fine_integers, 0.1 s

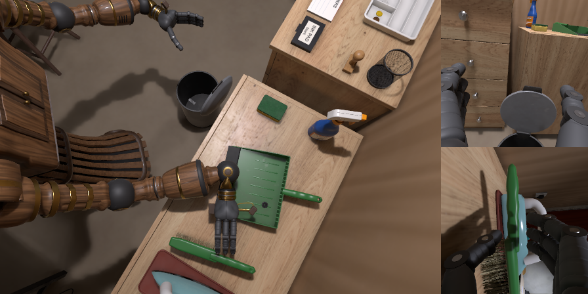R 540 -504 867, -28 -95 -10, -7 -9 99, 33, tips 0 -27 145, 23 25 146, 0 24 147, -23 25 147. L 612 334 747, 66 -74 -7, -75 -67 1, 126, tips 0 76 145, 23 -74 147, 0 -74 147, -23 -74 147. Camera 567 -364 1740, 4 19 -98, 97 -26 -1
53963,-50416,86712,16539,-2774,-1851,3341,0,-2663,14526,2303,2511,14639,0,2448,14653,-2303,2459,14656,61239,33395,74679,17924,-7879,16606,12610,0,7575,14485,2303,-7410,14652,0,-7410,14652,-2303,-7410,14652

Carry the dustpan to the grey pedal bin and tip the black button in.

54414,-49826,88644,16542,-2768,-1844,3368,0,-2654,14534,2303,2523,14633,0,2484,14662,-2303,2495,14664,61224,33379,74698,17919,-7883,16611,12610,0,7575,14485,2303,-7410,14652,0,-7410,14652,-2303,-7410,14652
